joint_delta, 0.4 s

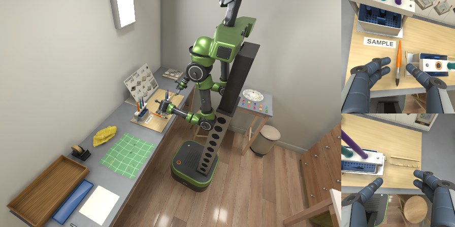R joints -3 -25 130 31 -89 69, 389 -166 963, 49 -10 -87, 25 -94 25, 66, tips 0 -42 146, 12 41 146, -12 41 147. L joints 1 -25 118 54 -69 76, 411 121 924, 48 -15 -87, 6 -98 21, 32, tips 0 25 145, 12 -24 147, -12 -24 147. Torso joints 735. Base. Camera -166 1011 1906, 33 -64 -69, -87 -50 4

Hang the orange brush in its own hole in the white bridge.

R500500500500500500501t500499500i500500500m500501500 L496538479481461554501t500500500i500500500m500500500 B500500500
